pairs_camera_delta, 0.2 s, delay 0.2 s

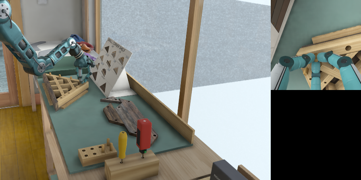R -317 -57 1742, -3 91 41, -92 13 -38, 5, tips 0 -11 151, 10 6 151, -8 5 152. Base. Camera 725, 4 -92 -39

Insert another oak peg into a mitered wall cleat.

position x=-1 y=+6 z=+2 grip=+9 thumb thumb_x=+0 thumb_y=+18 thumb_z=-11 index index_x=-23 index_y=-15 index_z=-17 middle middle_x=+23 middle_y=-14 middle_z=-17 | base forward=+0 left=+0 turn_left=+0.0
